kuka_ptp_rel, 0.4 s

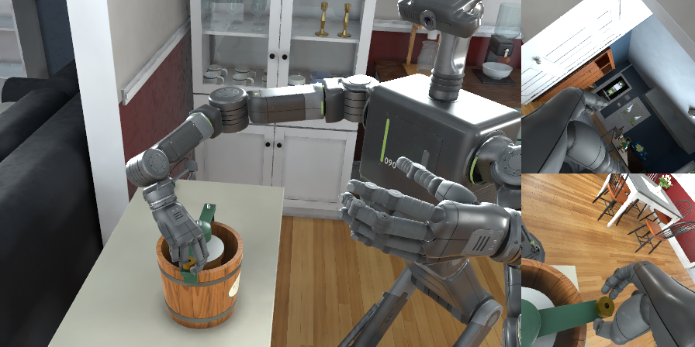R joints 83 34 -88 63 122 -76 -80, 530 -162 239, -1 0 -100, -22 98 0, 37, tips 15 21 125, 24 73 125, 6 73 125, -10 41 66, -21 39 60. L joints 52 38 13 101 84 -64 72, 504 303 679, 25 -96 16, -96 -27 -11, 96, tips 15 12 123, 21 -106 124, 4 -106 125, -13 -107 122, -28 -104 102. Torso joints 337. Base. Camera 897 631 964, -49 -71 -50, -83 55 4

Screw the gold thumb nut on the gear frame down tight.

R: PTP_REL {A1 0.17, A2 0.21, A3 -0.09, A4 0.46, A5 -0.27, A6 0.45, A7 0.47}
R: GRIP(22.6)
R: SET_thumb({thumb_x 0.0, thumb_y 7.8, thumb_z 0.0})
R: SET_index({index_x -0.1, index_y -9.7, index_z 0.2})
R: SET_middle({middle_x 0.0, middle_y -8.6, middle_z 0.0})
L: PTP_REL {A1 0.01, A2 -0.02, A3 -0.01, A4 -0.09, A5 0.02, A6 0.01, A7 -0.08}
